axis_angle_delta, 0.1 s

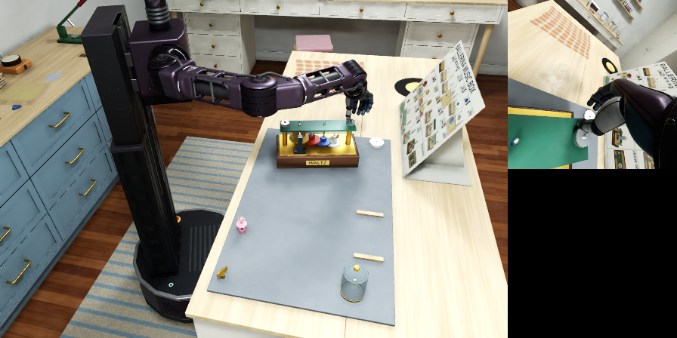R 613 -193 1022, 0 0 -100, 61 79 0, 28, tips 19 19 104, 18 60 106, 3 61 105, -11 61 102, -24 63 91. Base. Camera 245 -1234 1704, 4 77 -64, 99 -9 -5

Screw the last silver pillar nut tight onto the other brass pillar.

position: 1.0 -1.2 -0.1; rotation: -0.17 -0.73 0.66 0.2; gripper: 2.7; thumb: -0.9 0.2 -0.1; index: 0.0 0.0 0.0; middle: 0.0 0.0 0.0; ring: 0.0 -0.1 0.0; little: 0.0 0.0 0.0
base: 0.0 0.0 0.0
